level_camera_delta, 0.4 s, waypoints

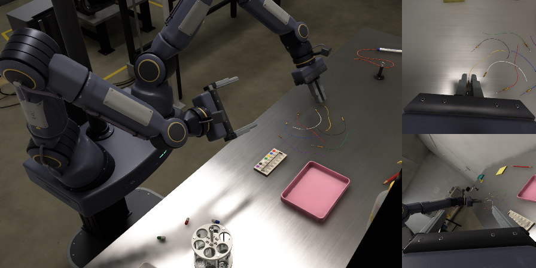R 68 636 803, 77 15 63, 35 72 -60, 110. L 344 836 1065, 39 82 -42, -73 0 -68, 10. Camera 856, -3 67 74, 100 5 0

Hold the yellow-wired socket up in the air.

R500500500 L500505500500498500500
